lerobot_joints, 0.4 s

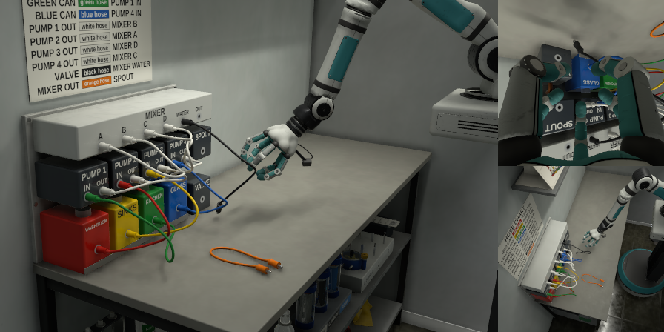R joints -21 46 115 -24 -27 -20, 625 266 161, 57 41 -71, 20 77 61, 56, tips 0 -36 146, 34 -11 146, 21 29 147, -21 29 146, -34 -11 147. Torso joints 878. Base. Camera -110 1666 641, 45 -84 -29, -88 -48 3
{"j1.pos": -21.0, "j2.pos": 46.3, "j3.pos": 114.9, "j4.pos": -23.6, "j5.pos": -27.1, "j6.pos": -19.9, "grip.pos": 35, "thumb_x.pos": 0.0, "thumb_y.pos": -36.1, "thumb_z.pos": 146.3, "index_x.pos": 34.2, "index_y.pos": -11.2, "index_z.pos": 146.4, "middle_x.pos": 20.9, "middle_y.pos": 28.7, "middle_z.pos": 146.6, "ring_x.pos": -21.2, "ring_y.pos": 29.0, "ring_z.pos": 146.2, "little_x.pos": -33.9, "little_y.pos": -11.0, "little_z.pos": 146.7, "t1.pos": 878.3, "forward.pos": 0.0, "left.pos": 0.0, "turn_left.pos": 0.0}

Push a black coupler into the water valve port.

{"j1.pos": -18.7, "j2.pos": 57.8, "j3.pos": 101.4, "j4.pos": -35.7, "j5.pos": -24.5, "j6.pos": -36.9, "grip.pos": 35, "thumb_x.pos": 0.0, "thumb_y.pos": -35.5, "thumb_z.pos": 146.3, "index_x.pos": 34.2, "index_y.pos": -11.3, "index_z.pos": 146.4, "middle_x.pos": 21.0, "middle_y.pos": 28.3, "middle_z.pos": 146.6, "ring_x.pos": -20.7, "ring_y.pos": 28.5, "ring_z.pos": 146.1, "little_x.pos": -33.6, "little_y.pos": -10.8, "little_z.pos": 146.9, "t1.pos": 878.3, "forward.pos": 0.1, "left.pos": 0.0, "turn_left.pos": 0.0}
